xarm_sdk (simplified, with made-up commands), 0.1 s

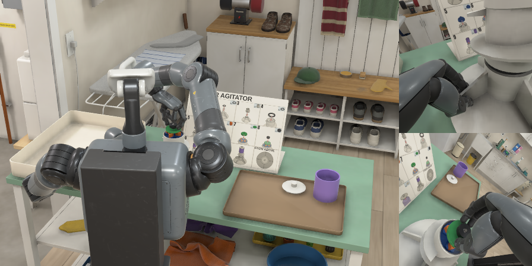R 573 -39 256, 0 -1 -100, -31 -95 0, 32, tips 17 23 123, 26 71 124, 6 72 125, -13 42 59. L 597 38 39, -16 -44 -88, -94 34 0, 0, tips 17 -38 123, 24 -54 124, 6 -54 124, -13 -54 120. Base. Camera -1220 -272 1161, 88 7 -46, 8 -100 1
right.set_servo_cartesian([573.1, -39.1, 255.7, 179.8, -0.3, -18.3])
right.set_gripper_position(287)
right.move_thumb(17.0, 22.6, 123.2)
right.move_index(25.7, 70.6, 124.4)
right.move_middle(5.6, 72.4, 125.1)
right.move_ring(-13.4, 42.0, 58.8)
left.set_servo_cartesian([597.2, 38.2, 38.5, -179.7, -27.9, -110.0])
left.set_gripper_position(0)
left.move_thumb(17.2, -38.4, 122.6)
left.move_index(24.1, -54.1, 124.3)
left.move_middle(5.6, -54.3, 123.9)
left.move_ring(-13.3, -54.5, 119.9)
base.move(0.0, 0.0, 0.0)

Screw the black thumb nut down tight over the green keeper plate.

right.set_servo_cartesian([573.7, -39.2, 255.3, 179.8, -0.3, -18.3])
right.set_gripper_position(288)
right.move_thumb(17.1, 22.3, 123.2)
right.move_index(25.7, 71.9, 124.4)
right.move_middle(5.6, 72.2, 124.3)
right.move_ring(-13.6, 39.9, 64.1)
left.set_servo_cartesian([597.5, 38.6, 36.5, -180.0, -27.8, -109.9])
left.move_thumb(23.5, -76.4, 100.6)
left.move_index(22.2, -27.8, 109.8)
left.move_middle(5.6, -41.6, 117.2)
left.move_ring(-13.2, -51.2, 118.6)
